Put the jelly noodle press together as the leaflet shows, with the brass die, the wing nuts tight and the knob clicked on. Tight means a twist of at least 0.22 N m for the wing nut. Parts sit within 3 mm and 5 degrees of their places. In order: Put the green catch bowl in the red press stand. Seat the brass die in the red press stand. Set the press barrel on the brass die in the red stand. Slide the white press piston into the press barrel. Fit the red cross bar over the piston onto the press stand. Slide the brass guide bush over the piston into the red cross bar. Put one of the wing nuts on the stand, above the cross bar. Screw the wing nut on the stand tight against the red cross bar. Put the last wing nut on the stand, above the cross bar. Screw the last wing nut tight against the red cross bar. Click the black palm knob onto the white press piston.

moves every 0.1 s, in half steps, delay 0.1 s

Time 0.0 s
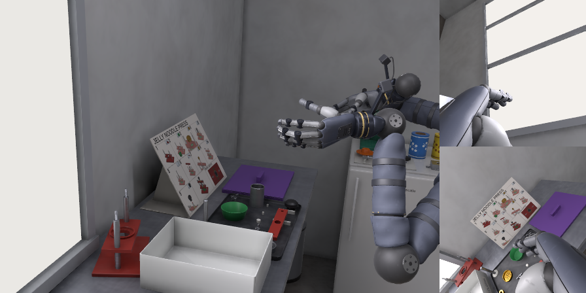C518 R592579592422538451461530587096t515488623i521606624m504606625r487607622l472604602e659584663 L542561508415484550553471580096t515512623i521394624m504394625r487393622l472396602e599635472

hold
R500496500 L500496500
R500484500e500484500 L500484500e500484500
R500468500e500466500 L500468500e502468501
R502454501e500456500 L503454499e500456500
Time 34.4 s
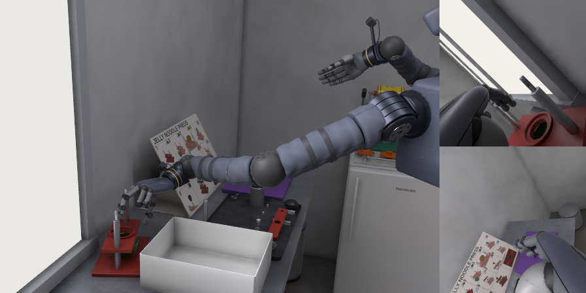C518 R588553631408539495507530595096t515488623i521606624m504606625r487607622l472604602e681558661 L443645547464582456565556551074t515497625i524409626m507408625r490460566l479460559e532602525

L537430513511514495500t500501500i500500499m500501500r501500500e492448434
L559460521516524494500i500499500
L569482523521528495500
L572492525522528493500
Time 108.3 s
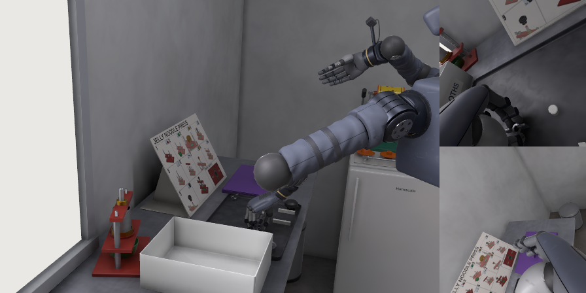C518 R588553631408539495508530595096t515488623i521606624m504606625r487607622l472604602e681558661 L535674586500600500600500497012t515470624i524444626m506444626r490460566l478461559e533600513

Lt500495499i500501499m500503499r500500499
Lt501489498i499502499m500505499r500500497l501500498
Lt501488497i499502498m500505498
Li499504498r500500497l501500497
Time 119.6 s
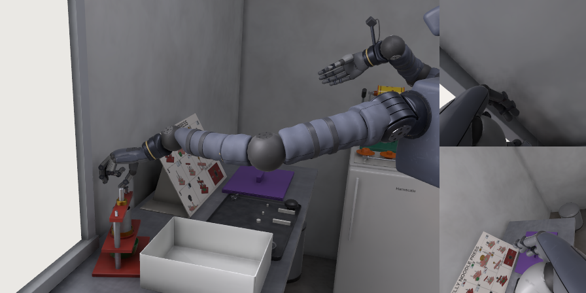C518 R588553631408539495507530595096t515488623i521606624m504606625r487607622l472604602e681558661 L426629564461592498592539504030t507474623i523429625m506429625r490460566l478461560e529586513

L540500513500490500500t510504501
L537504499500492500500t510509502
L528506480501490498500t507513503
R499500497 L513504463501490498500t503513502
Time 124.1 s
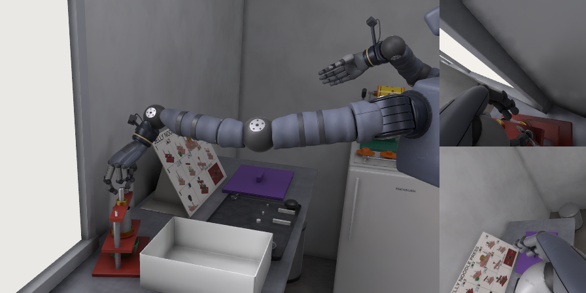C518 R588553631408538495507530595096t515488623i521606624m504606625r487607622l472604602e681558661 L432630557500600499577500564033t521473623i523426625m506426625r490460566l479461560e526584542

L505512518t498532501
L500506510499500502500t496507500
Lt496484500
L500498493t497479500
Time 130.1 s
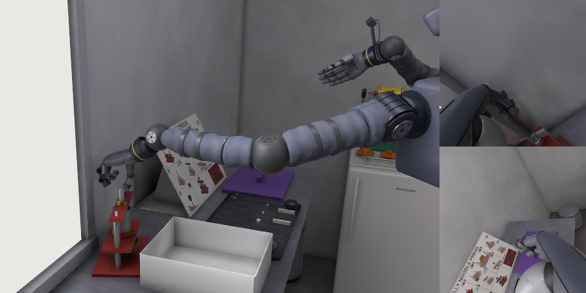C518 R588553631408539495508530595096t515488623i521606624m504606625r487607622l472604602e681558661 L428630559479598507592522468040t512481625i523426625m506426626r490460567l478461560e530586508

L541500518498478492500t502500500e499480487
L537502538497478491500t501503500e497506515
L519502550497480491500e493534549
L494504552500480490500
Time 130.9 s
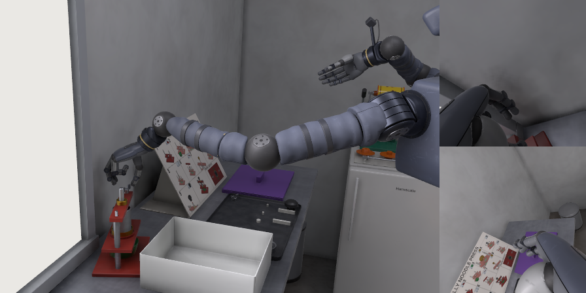C518 R588553632408539495508530595096t515488623i521606624m504606625r487607622l472604602e681558661 L430631571490600500600510499040t514481624i523426625m506426626r490460567l478461560e528590527

L501500481499502497500
L516500480500510500500
L524498483501514503500
L525498481499520504500
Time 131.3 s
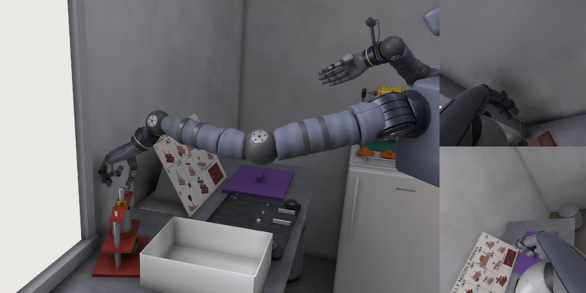C518 R588553632408539495508530595096t515488623i521606624m504606625r487607622l472604602e681558661 L429631568492600500600508500039t517480624i523426625m506426626r490460567l478461560e527589528

L520498477500522507500
L511498473500524510500
L504496473502524511500t497503501
L493496478504522512500
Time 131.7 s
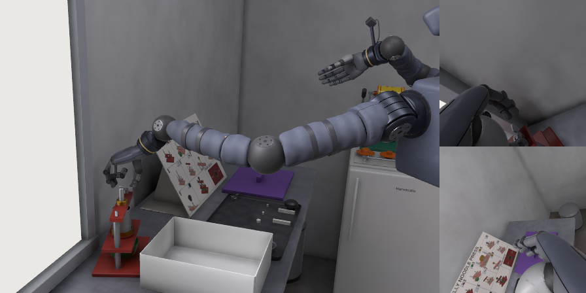C518 R588553631408539495507530595096t515488623i521606624m504606625r487607622l472604602e681558661 L432631563487599501598513485038t517479624i523426625m506426626r490460567l478461560e529589513

L484496482504520512500
L479498485503518507500t496501500
L477500491501516506500
L488500492501504503500t496498499
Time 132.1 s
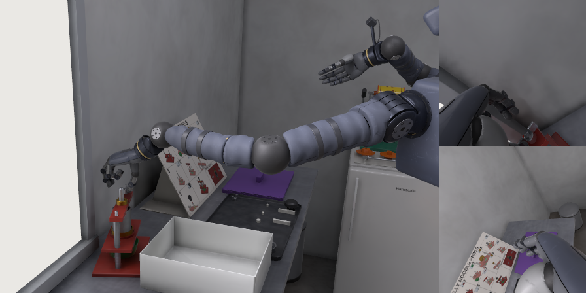C518 R588553631408538495508530595096t515488623i521606624m504606625r487607622l472604602e681558661 L429630560480598506593520471043t516484625i523426625m506426626r490460567l478461560e530587508

L506500487500490500500
L526500498499482494500t498496499
L541500518498480492500t500498500
L537500538498478492500t502499500
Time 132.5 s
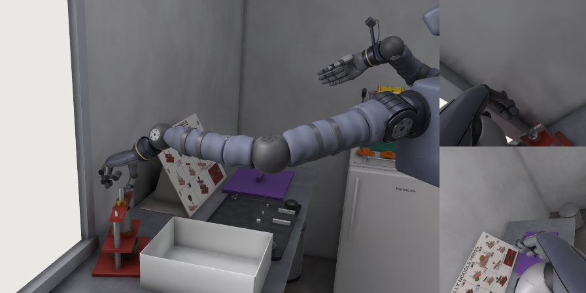C518 R588553631408539495507530595096t515488623i521606624m504606625r487607622l472604602e681558661 L430630558481598505595520475041t513482624i523426625m506426626r490460567l478461560e530586506

L521504551498478492500
L494504552498480492500t502500500
L469504542500480490500
L458502522498478492500
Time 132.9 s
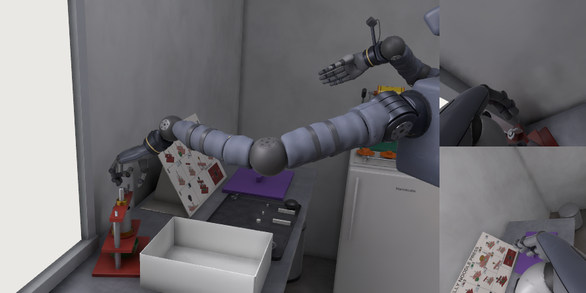C518 R588553631408538495508530595096t515488623i521606624m504606625r487607622l472604602e681558661 L435630567486599501599514491040t514481624i523426625m506426626r490460567l478461560e529590515

L456500497499480494500
L475500483501488496500
L502500479499500497500
L518500481498510499500
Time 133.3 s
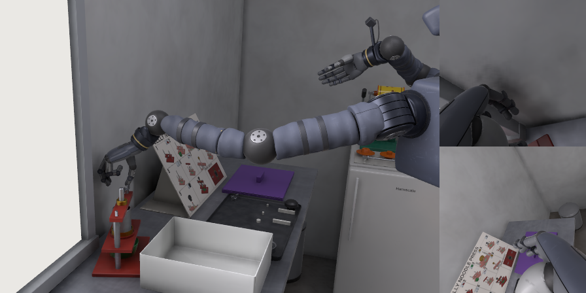C518 R588553632408539495508530595096t515488623i521606624m504606625r487607622l472604602e681558661 L427631569492600500600508504040t515481624i523426625m506426626r490460567l478461560e527589533

L524498483499516502500
L524498480501520506500
L520498475502524508500t496502500
L511496473500524510500
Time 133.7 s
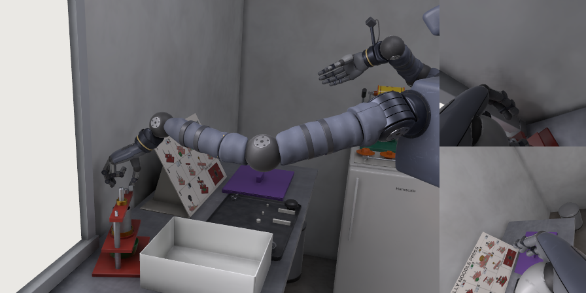C518 R588553632408539495508530595096t515488623i521606624m504606625r487607622l472604602e681558661 L431631566491600500599509494039t518480624i523426625m506426626r490460567l478461560e528591521

L501496474501524513500t496502500
L491496477504522512500
L486496481503520509500t496502500e504482473
L480496486502518508500t495501500
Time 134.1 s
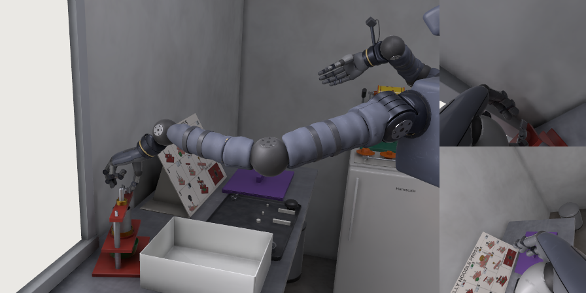C518 R588553631408538495507530595096t515488623i521606624m504606625r487607622l472604602e681558661 L431630561483598504596517477040t517481624i523426625m506426626r490460567l478461560e530588509

L477498491503516507500
L488500492501502503500t496498500
L505500486498482499500t497497499
L525500495499472494500t499496499
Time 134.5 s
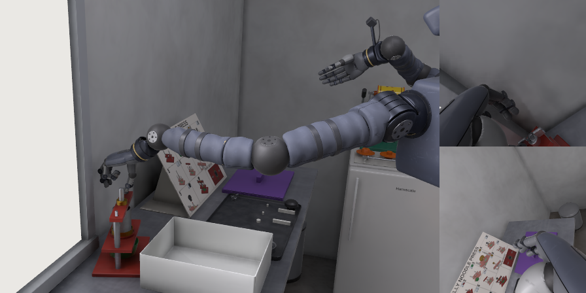C518 R588553631408539495508530595096t515488623i521606624m504606625r487607622l472604602e681558661 L428630559480598506593521469043t513484625i523426625m506426626r490460567l478461560e530587509

L540502515500468493500t502498500
L537502535498468492500t503499500
L521502548498468492500
L493502549500468490500
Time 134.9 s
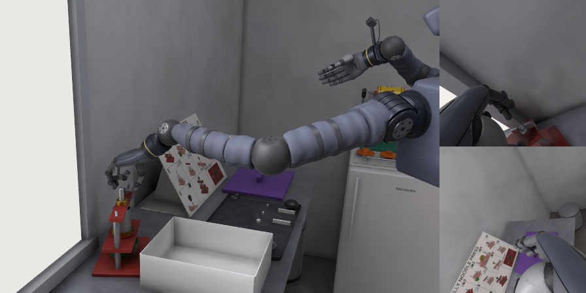C518 R588553631408538495507530595096t515488623i521606624m504606625r487607622l472604602e681558661 L435631561483599501598517491040t513481624i523426625m506426626r490460567l478461560e530588508

L470504540500468490500
L460502519500468493500
L458500493501468496500
L477500477501468496500
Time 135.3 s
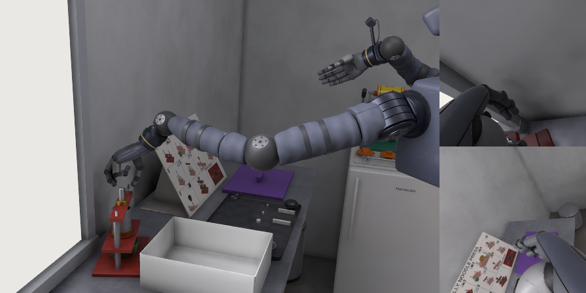C518 R588553632408539495508530595096t515488623i521606624m504606625r487607622l472604602e681558661 L430631569490600498598510516039t515480624i523426625m506426626r490460567l478461560e528591531

L504500473501468496500
L514500476499468497500
L518502481499468497500
L517502482503470495500t497501500
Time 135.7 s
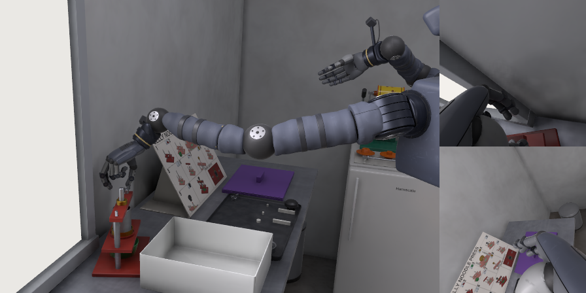C518 R588553631408539495508530595096t515488623i521606624m504606625r487607622l472604602e681558661 L429631565494600497592507539039t517480624i523426625m506426626r490460567l478461560e527588540

L515502481505472493500
L512502482505474493500
L510502482503478495500t497502500
L507502486502486497500t496502500
